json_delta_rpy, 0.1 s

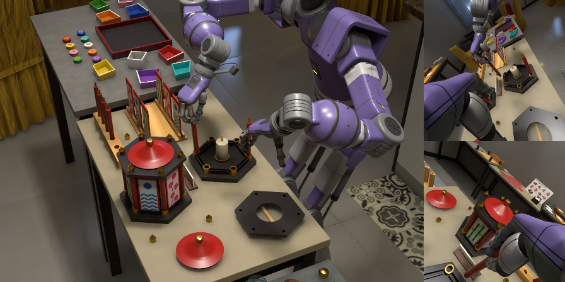R 504 66 166, 2 0 -100, 94 35 2, 5, tips 16 35 124, 24 51 125, 6 59 126, -10 43 56. L 415 364 223, 1 0 -100, -36 93 0, 96, tips 15 12 123, 21 -106 124, 4 -106 125, -13 -107 122. Base. Camera 1036 1502 1270, -30 -73 -61, -92 39 -2

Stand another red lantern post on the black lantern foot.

{"right": {"position": {"x": -18.2, "y": 15.8, "z": 0.1}, "grip": 0.00}}
